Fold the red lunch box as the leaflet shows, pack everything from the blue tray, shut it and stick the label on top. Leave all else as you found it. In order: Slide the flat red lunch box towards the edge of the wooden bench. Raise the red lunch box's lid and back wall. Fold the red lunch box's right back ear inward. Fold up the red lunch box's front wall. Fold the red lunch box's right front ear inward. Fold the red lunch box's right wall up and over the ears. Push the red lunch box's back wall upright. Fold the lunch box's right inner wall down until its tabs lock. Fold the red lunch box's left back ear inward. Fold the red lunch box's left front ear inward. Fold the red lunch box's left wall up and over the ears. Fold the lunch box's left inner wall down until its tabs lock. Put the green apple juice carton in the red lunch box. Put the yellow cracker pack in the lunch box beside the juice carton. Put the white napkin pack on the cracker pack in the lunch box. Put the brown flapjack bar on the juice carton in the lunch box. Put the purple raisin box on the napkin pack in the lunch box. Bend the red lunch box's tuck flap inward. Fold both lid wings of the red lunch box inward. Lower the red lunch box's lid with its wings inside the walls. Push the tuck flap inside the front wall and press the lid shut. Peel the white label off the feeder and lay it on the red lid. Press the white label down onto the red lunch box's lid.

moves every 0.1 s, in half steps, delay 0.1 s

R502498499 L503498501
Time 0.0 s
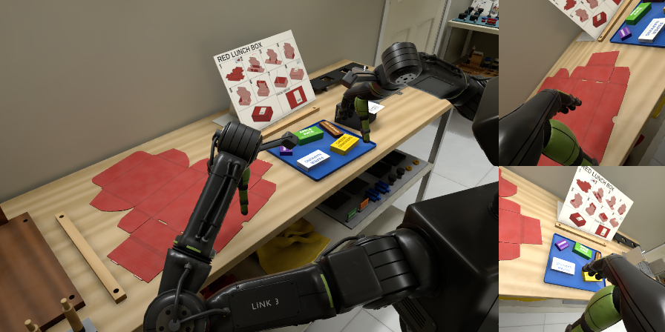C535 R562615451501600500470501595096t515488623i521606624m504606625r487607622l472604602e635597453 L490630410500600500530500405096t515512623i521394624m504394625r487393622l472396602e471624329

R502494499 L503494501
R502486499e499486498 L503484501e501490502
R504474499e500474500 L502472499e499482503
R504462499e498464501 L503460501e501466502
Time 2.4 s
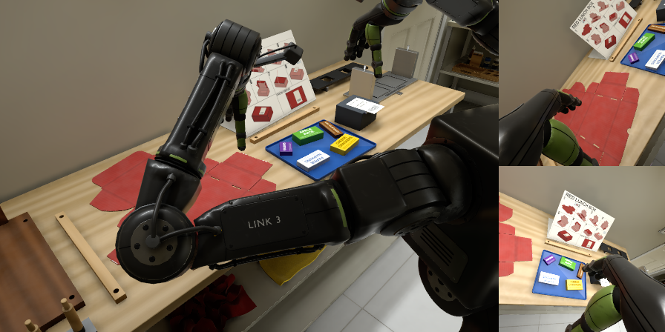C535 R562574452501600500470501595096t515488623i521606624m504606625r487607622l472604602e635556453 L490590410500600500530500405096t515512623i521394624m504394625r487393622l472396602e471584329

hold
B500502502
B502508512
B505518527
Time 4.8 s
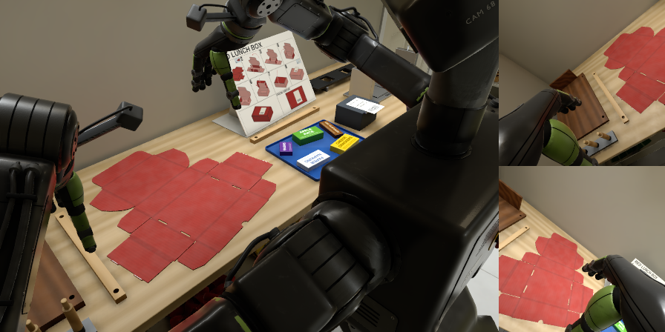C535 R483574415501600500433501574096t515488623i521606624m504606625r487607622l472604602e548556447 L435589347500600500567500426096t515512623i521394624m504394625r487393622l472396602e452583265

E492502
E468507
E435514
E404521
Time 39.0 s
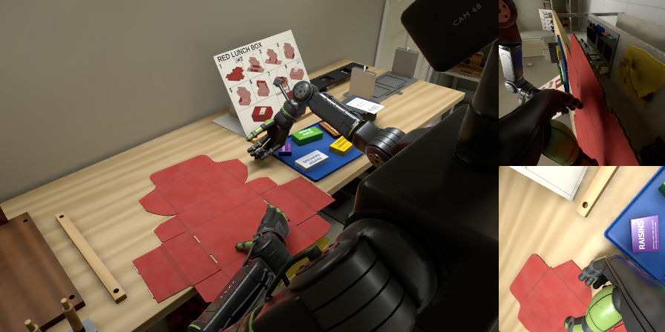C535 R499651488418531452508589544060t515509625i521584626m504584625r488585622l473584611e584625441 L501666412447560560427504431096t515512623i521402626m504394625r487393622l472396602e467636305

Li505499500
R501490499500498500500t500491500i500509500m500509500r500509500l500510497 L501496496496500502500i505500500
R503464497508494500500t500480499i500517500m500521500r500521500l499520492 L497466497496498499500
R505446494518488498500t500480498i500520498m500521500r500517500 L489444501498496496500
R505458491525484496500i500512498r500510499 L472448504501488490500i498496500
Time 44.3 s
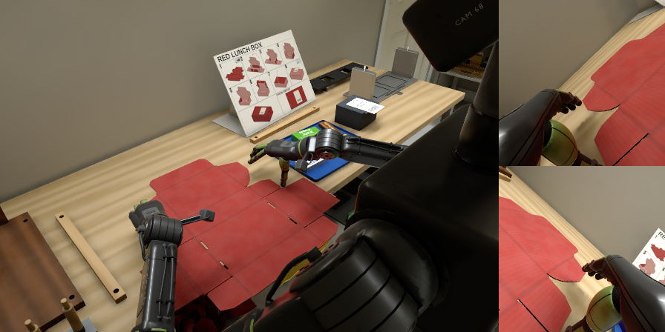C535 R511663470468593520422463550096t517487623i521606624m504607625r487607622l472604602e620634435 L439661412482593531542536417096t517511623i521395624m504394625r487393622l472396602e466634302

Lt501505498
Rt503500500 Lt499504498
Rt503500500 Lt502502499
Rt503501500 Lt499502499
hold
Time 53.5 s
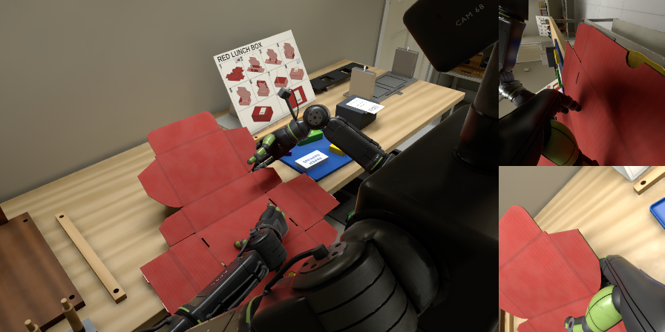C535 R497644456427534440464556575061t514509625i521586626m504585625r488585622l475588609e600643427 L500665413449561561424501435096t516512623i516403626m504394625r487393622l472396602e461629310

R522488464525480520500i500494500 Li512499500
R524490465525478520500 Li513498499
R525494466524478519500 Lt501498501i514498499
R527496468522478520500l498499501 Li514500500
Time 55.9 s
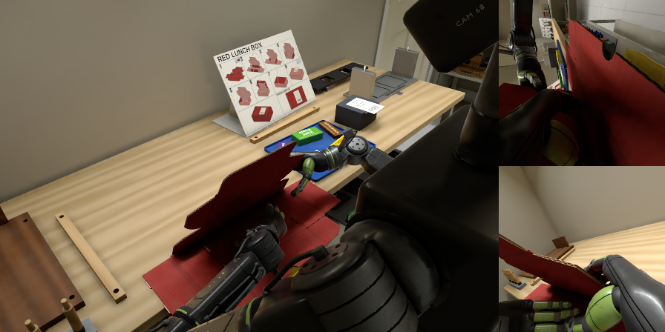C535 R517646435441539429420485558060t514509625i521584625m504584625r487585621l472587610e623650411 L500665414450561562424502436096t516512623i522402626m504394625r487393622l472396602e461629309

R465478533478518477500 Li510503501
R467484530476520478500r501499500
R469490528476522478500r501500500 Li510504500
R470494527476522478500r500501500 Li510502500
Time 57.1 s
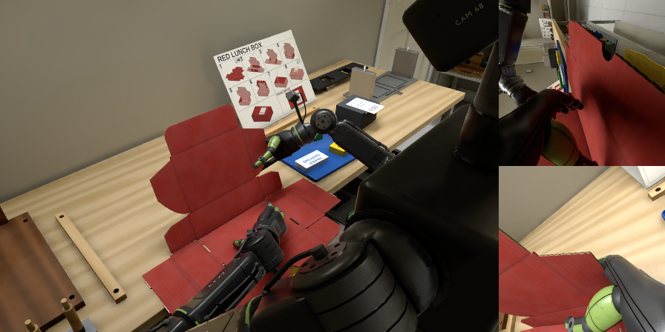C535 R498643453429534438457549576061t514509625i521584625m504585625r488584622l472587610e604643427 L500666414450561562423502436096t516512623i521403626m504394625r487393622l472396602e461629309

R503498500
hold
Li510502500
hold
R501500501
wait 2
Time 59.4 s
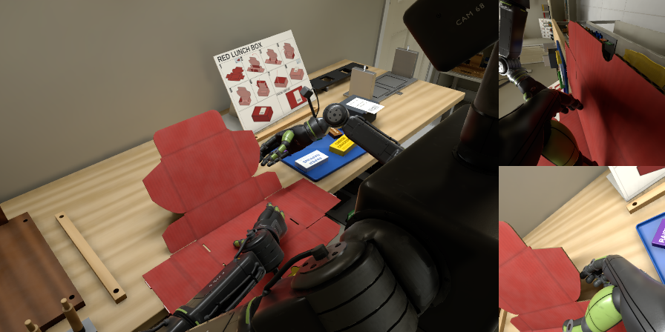C535 R511647467430536439455544578070t515504625i521589625m504589625r487590622l473591609e612640430 L500666414450561562423502436096t516512623i521403626m504394625r487393622l472396602e461629309

R507524534530490511500
R498524528532490513500
R494520524532490513500
R494520522530490511500
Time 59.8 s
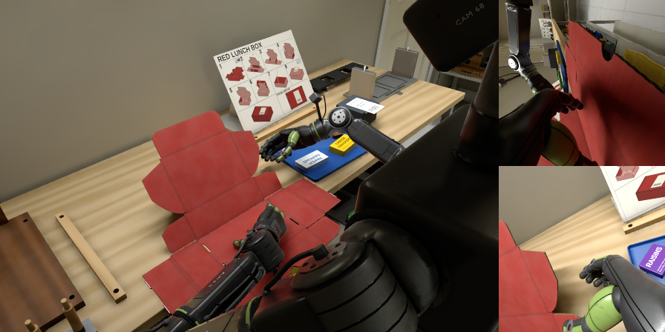C535 R513652474431543442446522581070t515504625i521589625m504589625r487590622l473591608e611641429 L500666414450561562423502436096t516512623i521403626m504394625r487393622l472396602e461629309

R494522522530490511500
R492522520530490514500
R492520520530490514500
R492520520530492511500 Li511501500
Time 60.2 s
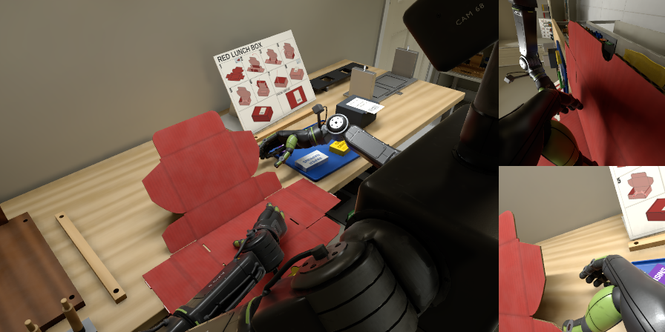C535 R511657479431549447438498579070t515504625i521589625m504589625r487590622l473592608e606642428 L500666414450561562423502436096t516512623i521403626m504394625r487393622l472396602e461629309

R495516514523494507500
hold
hold
R501498499501500501500
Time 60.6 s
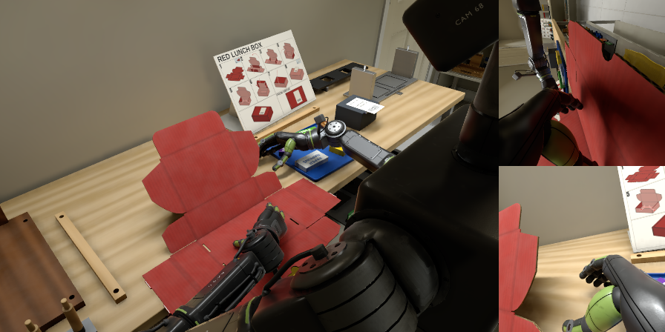C535 R510660482430552451436485575070t515504625i521589625m504589625r487590622l473592608e604642428 L500666414450561562423502436096t516512623i521403626m504394625r487393622l472396602e461629309

hold
Li510502500
Li510502501
R490498491499500499500 Li510503501
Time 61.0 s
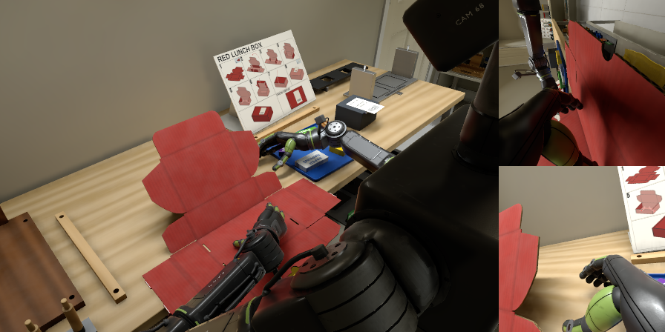C535 R510660482430552451436484575070t515504625i521589625m504589625r487590622l473592608e604642428 L500666414450561562423502436096t516512623i521402626m504394625r487393622l472396602e461629309

R469498472497500497500
R460496458497498497500
R467498451497498497500
R486498452496500496500
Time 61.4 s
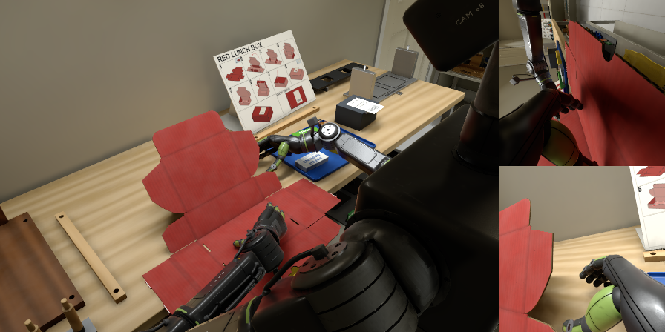C535 R503660474431552449435487575070t515504625i521589625m504589625r487590622l473592608e602644425 L500666414450561562423502436096t516512623i521403626m504394625r487393622l472396602e461629309

R511500456490500491500
R525500461487496491500 Li511502500
R529500462487492491500
R524500462488484495500
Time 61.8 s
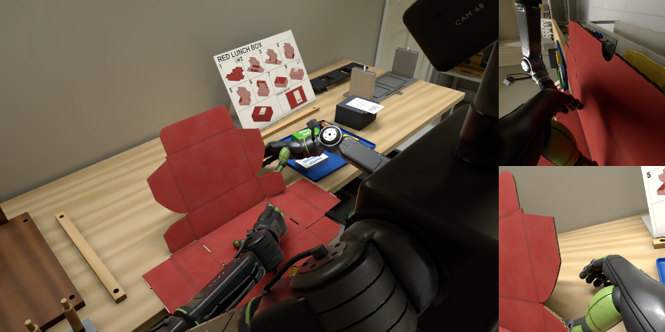C535 R507660465436552443433498574069t515505625i521589625m504589625r487590622l473592608e609645423 L500666414450561562423502436096t516512623i521403626m504394625r487393622l472396602e461629309

R515496460492474500500t500499499
R508494459493468505500
R501494460495468506500
R494494459493474505500t500496500 Li510503501
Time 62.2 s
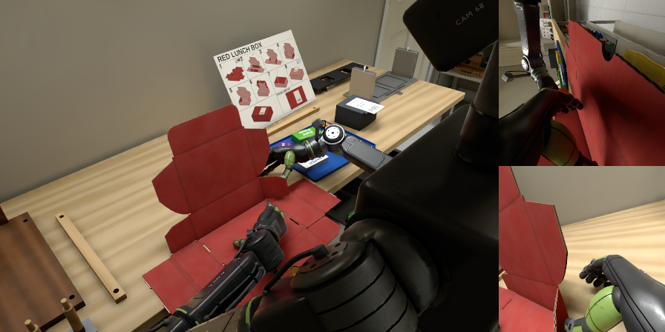C535 R510659457447548430420500561068t515506624i521589625m504589625r487590622l473592608e609645424 L500666414450561562423502436096t516512623i521403626m504394625r487393622l472396602e461629309

R488496457493484505500
R484498458492498506500t501497500 Li510504501
R481500464492514506500
R480500474493526505500
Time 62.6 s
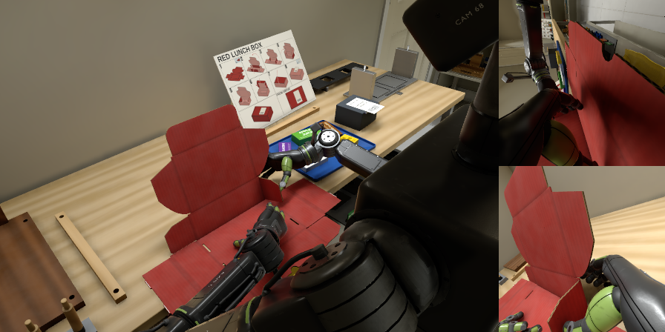C535 R506659447449541425417500556072t515503624i521589625m504589625r487590622l473592608e607647421 L500666414450561562423502436096t516512623i521403626m504394625r487393622l472396602e461629309

R482500484493534505500t501500500
R487498494496528504500t501501500 Li510503500
R494498497497514503500
Rt501502501
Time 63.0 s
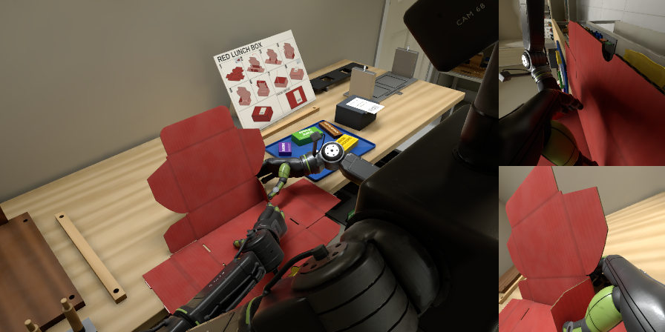C535 R503659446435537434429500570072t515502624i521589625m504589625r487590622l473592608e609651413 L500666414450561562423502436096t516512623i521403626m504394625r487393622l472396602e461629309

hold
Li510504501
Rt501502500 Li510505501
Rt501502500
R499498499i501501501 Li510506501
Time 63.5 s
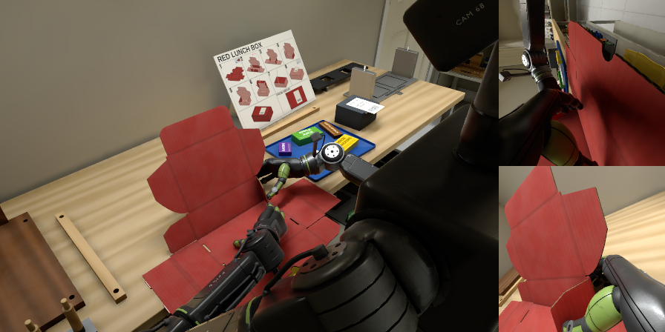C535 R503659446435537434429500570071t515503625i521589625m504589625r487590622l473592608e609651413 L500666414450561562423502436096t516512623i521403626m504394625r487393622l472396602e461629309

Rt500502500 Li510506502
Li510507502
Ri500501500r500497500l500497501
Rt500505500i500498500m500498500r500495500l500496501
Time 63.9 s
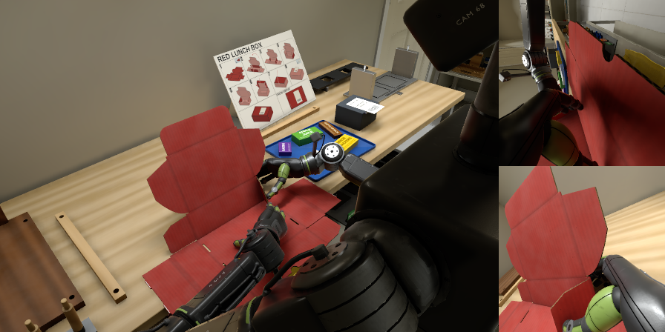C535 R503658446435537434429500570071t515504624i521590626m504589625r487590622l473591608e609651413 L500665414450561562423502436096t516512623i521404627m504394625r487393622l472396602e461629309

Rt500510500i499496500m500497500r500496500 Li510505501
Rt501517500i499492500m500495500 Li510504500
R498498496500502500500t501526497i499487499m500493499 Li510503500
Rt501514499i500492500m500497500
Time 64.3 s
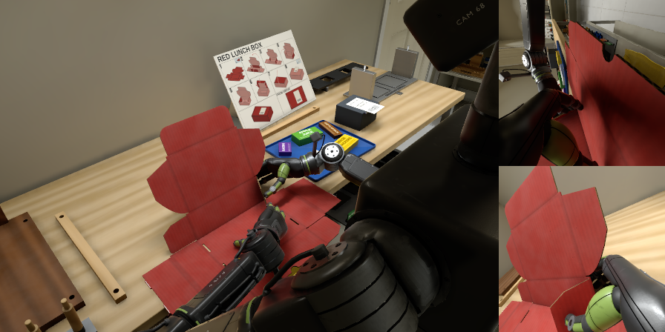C535 R503658445434537434429500571049t516520624i520582626m504584625r488585622l473587609e609651413 L500665414450561562423502436096t516512623i521404626m504394625r487393622l472396602e461629309

R498500493500502500500t500509498i500489498m500491499r500494500l500494500 Li510503501
R498500493t499498500i501493499m500491500r500487500l500487500
R498500493499502501500t499497501i501495500r500487500l500487500
R498498493t500499500i500496500m500495500r500491500l500492499
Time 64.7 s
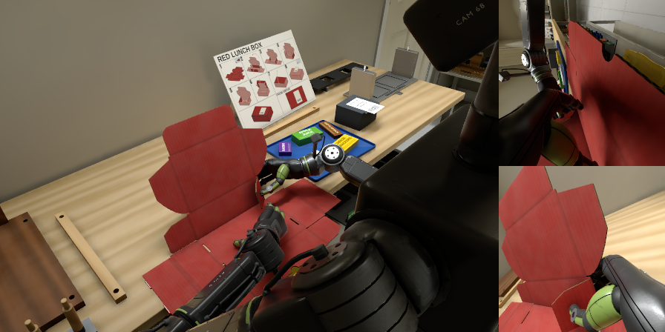C535 R503658444433536435430501572034t515525623i521574625m504574625r487574622l473576610e610652412 L500666414450561562423502436096t516512623i521403627m504394625r487393622l472396602e461629309

R498498493500502500500t500503500i500496500m500497500r500495500l500496500
R500498494500502500500t501507499i500495499m500496500r500497500l500497500
R500498494500502503500t501508499i500494499r500497500 Li511503500
R500500494500502503500t501508498i500493499m500496499r500497500l500497500 Li511502500
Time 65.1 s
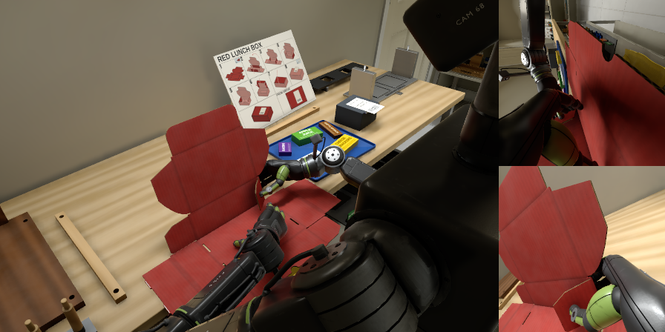C535 R502658444432536436431500573029t515527623i521572625m504570625r488569622l473571609e610652411 L500666414450561562423502436096t516512623i521403627m504394625r487393622l472396602e461629309

R498500493499502501500t501508498i500492499m500496499r500497500l500497500
Ri500492499r500497500l500497500 Li510504501
R500498494500502500500t500505499m500497500
R500498494500502500500i500494499r500498500l499497500
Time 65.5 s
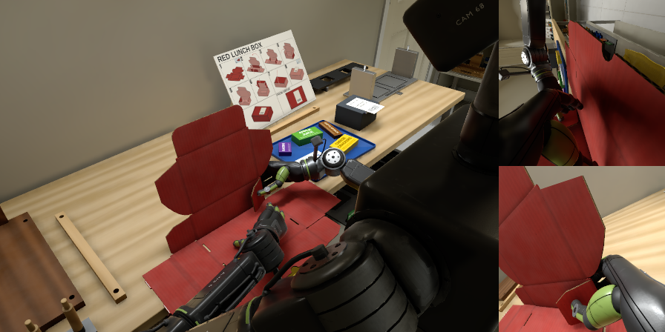C535 R502658443431535437432500574018t516534622i521567624m504566624r488566622l473568609e610653409 L500666414450561562423502436096t516512623i521403626m504394625r487393622l472396602e461629309

R498498493499502501500t500506499i500493499m500497500
R498500493499502501500t501508498i500493499 Li511503501
R498500493500502500500t501511497i500491498m500496499r500498500l500498500
R500498494500502500500t501510497i499491497m500496499r500497500l500497500 Li511501500
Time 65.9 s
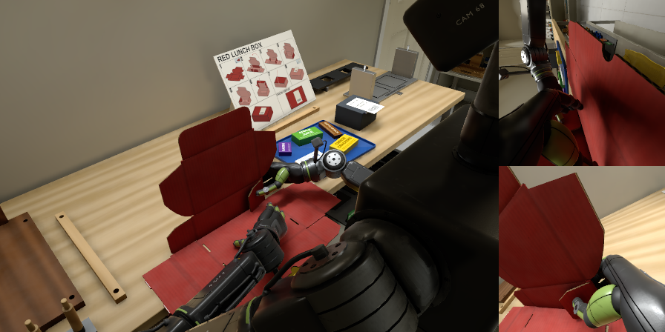C535 R502658442429534438434500575010t515538621i521563624m504563624r488564622l472566609e611653408 L500665414450561562423502436096t516512623i521404627m504394625r487393622l472396602e461629309

Rt501508497i499490497m500495499r500496500l500497500 Li511500499
Rt501508497i499490497m500496499l500497500 Li511499499
Rt501506499i500492498r500498500 Li511501500
Rt501505499m500497500r500498500 Li511502501
Rt501505499i500494499l500499500 Li511503501
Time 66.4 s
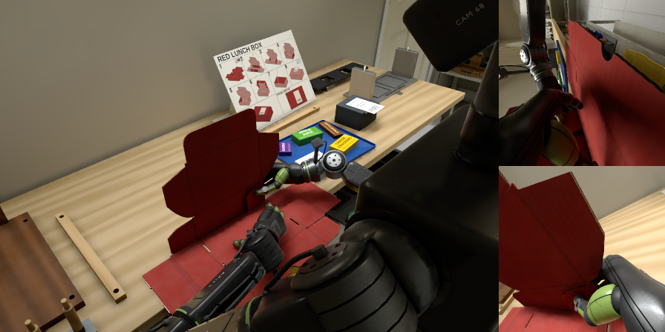C535 R502658441429534438435500576004t515541621i521560624m504560623r488560622l472561609e611653407 L500666414450561562423502436096t516512623i521402626m504394625r487393622l472396602e461629309

R501500501t500502499i500498499m500499499r500500499
R503500503t500499499i500501499m500501499r500502500l500502500 Li511501500
R506500503501500499500t500497499i500503499m500503499r500504500l500504500
R507500504t500495500i500504500m500505500r500506500l500506500
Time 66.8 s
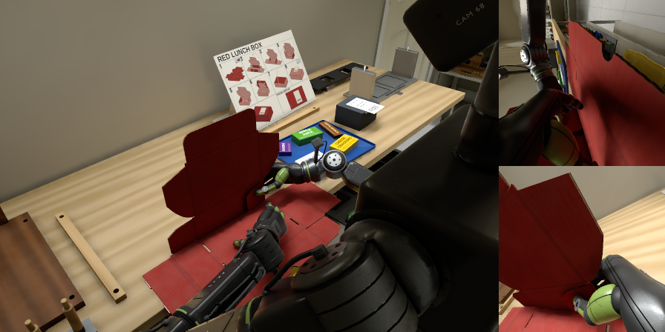C535 R502658441429534438434500575005t515541621i521561624m504560624r488560621l472561609e611653407 L500666414450561562423502436096t516512623i521403626m504394625r487393622l472396602e461629309

R506500505501500499500t500479503i500517502m500513501r500517500l499515501 Li511502501
R506498505t500468503i500526501m500521501r500522500l500518500 Li511503501
R506498505501500499500t500466501i500526499m500518501l500515500 Li511501500
R507498504t500485500i500512499l501509499 Li511499499
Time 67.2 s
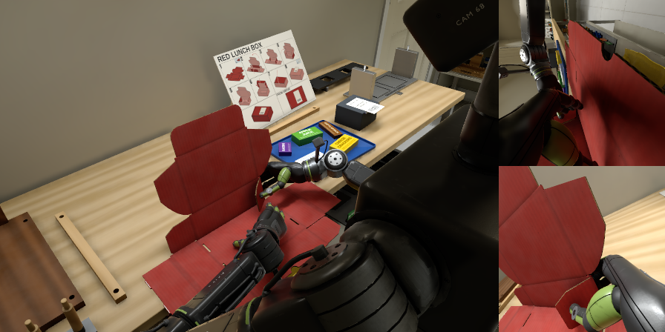C535 R503658442429535439434500575041t515521624i521579626m504574625r487576622l472576610e612653408 L500666414450561562423502436096t516512623i521403627m504394625r487393622l472396602e461629309

R506498503t500499500i500502500l500506499 Li512498499
R504500504501500499500t500504501i500496501m500500501 Li511499500
R504500504t500513500i500490501m500497500 Li511501500
R506500505501500499500t501521498i500486500m500494499 Li511501500
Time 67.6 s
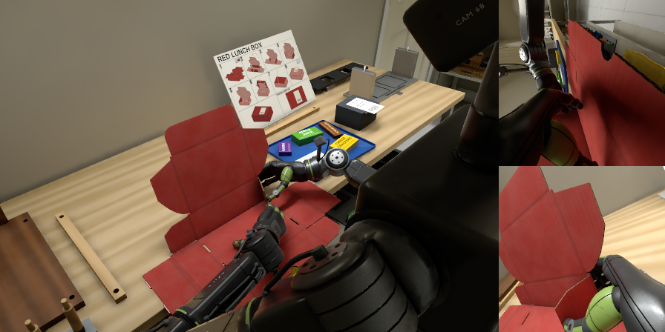C535 R504658443430536439434500575066t515507624i521590625m504584625r487585622l472587609e613653409 L500666413450561562423502436096t516512623i521402626m504394625r487393622l472396602e461629309

R509498508501500499500t501523497i500486499m500494499 Li512499499
R509498511503500497500t501511499i500493500m500498500
R510498512503500497500t500502500i500493500m500492500r500487500l500486500
R513498515503500497500t500497501m500492500r500485500l500485500 Li511500500
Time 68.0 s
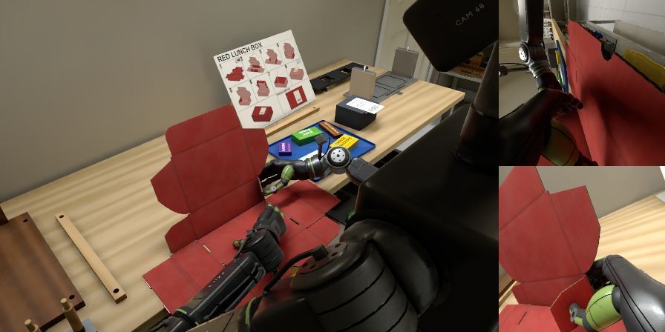C535 R506658445431539439434500575035t516528623i521577625m504579625r487584622l472587609e614652410 L500666414450561562423502436096t516512623i521401626m504394625r487393622l472396602e461629309

R518498522t499497501r500487500l500487500 Li511501500
R527496530t499496501m500496501r500493500l500494500 Li511502501
R554490536t499498501r500496500l500496500
R577482538t500486501i500509500m500512501r500512500l500514500 Li511503501
